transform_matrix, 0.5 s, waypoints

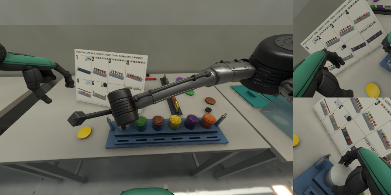R 390 86 89, 2 2 -100, 96 27 3, 51, tips 15 12 124, 24 77 125, 6 78 125, -10 43 56, -22 42 51. L 409 270 234, 0 1 -100, -96 26 0, 65, tips 15 -7 125, 24 -86 126, 6 -86 126, -10 -40 66, -22 -39 59. Base. Head -2 34. Camera 149 -4 435, 74 -3 -68, -4 -100 1
right matrix: -0.273 0.962 0.024 0.390 0.962 0.273 0.023 0.086 0.016 0.030 -0.999 0.089; gripper: 0.051; thumb: 0.015 0.012 0.124; index: 0.024 0.077 0.125; middle: 0.006 0.078 0.125; ring: -0.010 0.043 0.056; little: -0.022 0.042 0.051
left matrix: -0.263 -0.965 -0.001 0.409 -0.965 0.263 0.009 0.270 -0.008 0.003 -1.000 0.234; gripper: 0.065; thumb: 0.015 -0.007 0.125; index: 0.024 -0.086 0.126; middle: 0.006 -0.086 0.126; ring: -0.010 -0.040 0.066; little: -0.022 -0.039 0.059
base: 0.000 0.000 0.000
head: -0.040 0.602

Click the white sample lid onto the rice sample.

right matrix: -0.273 0.962 0.020 0.391 0.962 0.273 0.020 0.086 0.014 0.024 -1.000 0.097; gripper: 0.057; thumb: 0.015 0.009 0.124; index: 0.024 0.080 0.125; middle: 0.006 0.081 0.125; ring: -0.011 0.043 0.056
left matrix: -0.648 -0.761 0.000 0.392 -0.761 0.648 -0.006 0.274 0.005 -0.004 -1.000 0.144; gripper: 0.073; thumb: 0.015 -0.003 0.125; index: 0.024 -0.090 0.126; middle: 0.006 -0.090 0.126
head: -0.038 0.600
